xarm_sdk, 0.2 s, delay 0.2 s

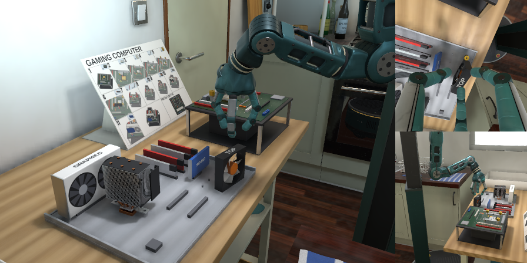R 338 -31 148, -1 -2 -100, -73 69 -1, 44, tips 0 -31 152, 26 15 152, -26 15 152. Base. Camera 431 759 488, 0 -91 -41, -100 0 0
arm.set_servo_cartesian([338.1, -31.2, 147.9, -179.4, -1.3, -133.5])
arm.set_gripper_position(255)
arm.move_thumb(0.0, -30.5, 152.5)
arm.move_index(26.2, 15.2, 152.2)
arm.move_middle(-26.4, 15.3, 152.3)
base.move(0.0, 0.0, 0.0)

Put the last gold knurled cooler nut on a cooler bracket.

arm.set_servo_cartesian([343.1, 11.5, 142.6, -180.1, -0.1, -131.5])
arm.set_gripper_position(256)
arm.move_thumb(0.0, -30.6, 152.4)
arm.move_index(26.2, 15.5, 152.2)
arm.move_middle(-26.6, 15.2, 152.2)
base.move(0.1, 0.0, 0.0)
